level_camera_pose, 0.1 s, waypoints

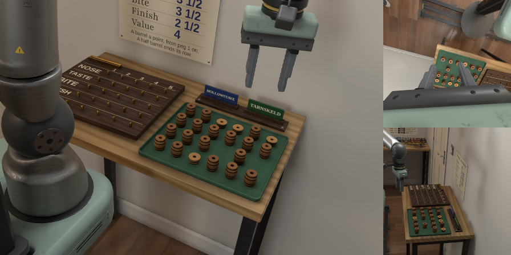R 159 325 594, 0 100 0, -100 0 9, 46. Base. Camera 1526, 6 59 81, 100 -9 0
R540581399500600500400500509046 B500500500

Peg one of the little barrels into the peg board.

R536585411500600500400500494046 B500501500
